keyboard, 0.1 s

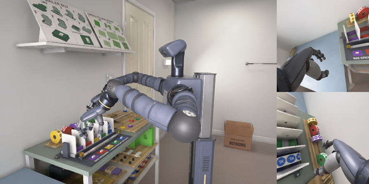R -293 341 1258, -9 98 16, -95 -4 -30, 86, tips 15 -4 124, 24 97 125, 6 98 125, -10 40 66, -21 39 60. L -195 299 734, 0 100 0, 100 0 2, 38, tips 15 -20 124, 24 -73 125, 6 -73 125, -10 -40 66, -22 -39 59. Base. Camera 492, 0 16 99, 100 0 0

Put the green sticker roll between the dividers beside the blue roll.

R> a9 f5 w9 q6
